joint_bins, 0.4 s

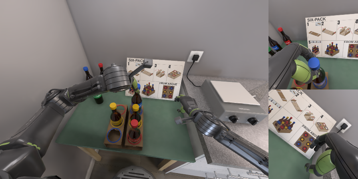R joints 21 59 -45 127 0 -53 65, 487 -219 133, 47 6 -88, 88 11 47, 44, tips 15 17 124, 24 76 125, 6 76 125, -10 40 66, -22 39 60. L joints 67 25 -58 127 37 -110 107, 454 32 278, 18 -40 -90, -91 -42 0, 18, tips 15 -30 124, 23 -62 125, 6 -64 125, -10 -43 56, -22 -42 51. Torso joints 453. Base. Head 6 45. Camera 104 7 625, 70 8 -71, 11 -99 0

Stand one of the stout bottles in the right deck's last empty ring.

128 128 128 128 129 128 128 116 128 128 128 128 128 128 128 128 128 128 128 128 128 128 128 132 133 118 128 130 135 135 9 128 128 128 128 128 128 128 128 128 128 128 128 128 128 128 127 128 128 128 128 128
